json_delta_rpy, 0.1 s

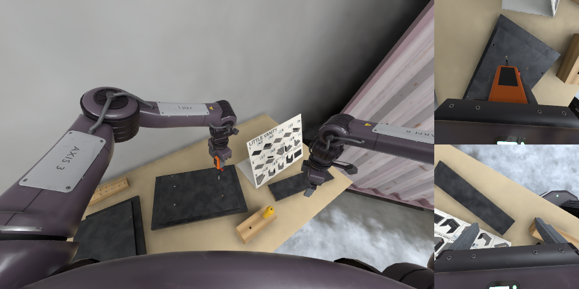R 402 -385 1003, -8 -16 -98, -90 44 0, 110. L 513 -10 991, -2 2 -100, -82 -58 0, 42. Base. Head 0 50. Camera 134 -3 1569, 64 0 -77, 0 -100 0

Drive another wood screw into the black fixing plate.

{"left": {"position": {"x": 0.9, "y": 0.0, "z": -1.0}, "grip": 0.29}}
